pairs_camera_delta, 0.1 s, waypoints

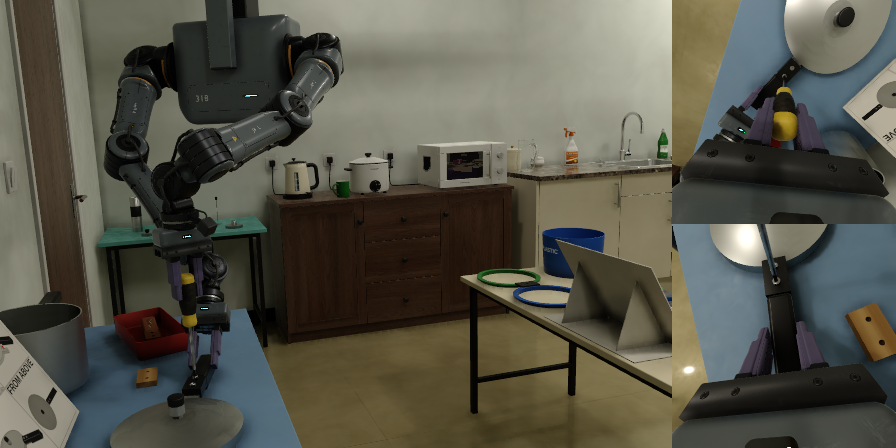R -272 283 1230, 5 85 -53, -100 4 -2, 34. L -279 125 1124, 5 98 18, -81 14 -57, 29. Base. Camera 513, -4 -98 -17

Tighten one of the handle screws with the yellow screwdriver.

R: position x=+0 y=+0 z=+1 rotation rx=+0.1 ry=-0.1 rz=+0.0 grip=-34 | L: position x=+1 y=-2 z=-1 rotation rx=+0.2 ry=+14.7 rz=+2.5 grip=-29 | base forward=+0 left=+0 turn_left=+0.0
